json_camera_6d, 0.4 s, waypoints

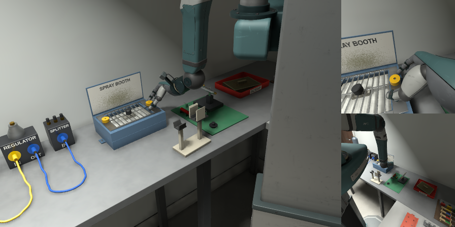R -81 -44 1110, -67 67 30, -9 -49 87, 35, tips 12 11 124, 15 77 125, 7 43 74. Camera 590, -7 -87 -49
{"arm": {"position": [-0.081, -0.044, 1.110], "rotation": [-0.732, -0.558, -0.390, -0.093, -0.486, 0.869], "gripper": 0.035, "thumb": [0.012, 0.011, 0.124], "index": [0.015, 0.077, 0.125], "middle": [0.007, 0.043, 0.074]}}

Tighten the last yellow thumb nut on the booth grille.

{"arm": {"position": [-0.081, -0.044, 1.109], "rotation": [-0.733, -0.556, -0.390, -0.091, -0.488, 0.868], "gripper": 0.026, "thumb": [0.015, 0.018, 0.124], "index": [0.015, 0.075, 0.125], "middle": [0.007, 0.043, 0.074]}}
